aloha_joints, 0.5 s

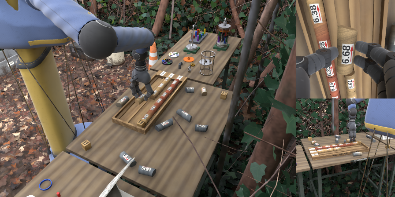R joints 79 53 -111 122 -68 -21 15, 536 -286 109, 0 -1 -100, -78 62 0, 28, tips 0 -24 176, 15 26 178, -15 26 178. Torso joints 865. Base. Camera 605 -1410 953, -3 79 -61, 100 1 -4
[1.378, 0.926, -1.931, 2.137, -1.194, -0.375, 0.267, 0.18, 0.000, -0.024, 0.176, 0.015, 0.026, 0.178, -0.015, 0.026, 0.178, 0.865, 0.000, 0.000, 0.000]

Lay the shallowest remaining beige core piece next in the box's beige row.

[1.322, 0.814, -1.925, 2.037, -1.151, -0.396, 0.111, 0.09, 0.000, 0.001, 0.165, 0.015, 0.005, 0.170, -0.015, 0.005, 0.170, 0.865, 0.000, 0.000, 0.000]
